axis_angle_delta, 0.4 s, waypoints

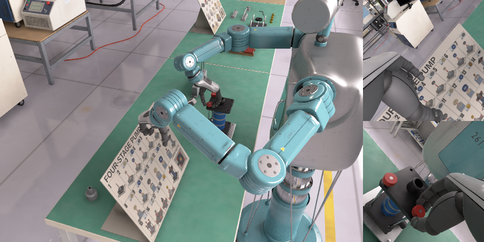R 422 -16 988, 0 0 -100, -98 -19 0, 21, tips 15 30 124, 24 68 125, 7 65 125. L 506 387 1107, -5 -13 -99, -94 34 0, 44, tips 15 -6 124, 15 -87 125, 6 -44 74. Base. Camera 191 1106 1783, 24 -75 -62, -95 -30 0

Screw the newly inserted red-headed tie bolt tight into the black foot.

right position: 0.1 -0.2 -0.1; rotation: 0.00 0.00 -1.00 53.4; gripper: 0.1; thumb: 0.2 1.7 -0.6; index: -0.1 -0.8 -0.2; middle: -0.1 -0.8 -0.3
left position: 0.0 -0.1 0.0; gripper: 4.4; thumb: 0.0 0.0 0.0; index: 0.0 0.0 0.0; middle: 0.0 0.0 0.0
base: 0.0 0.0 0.0
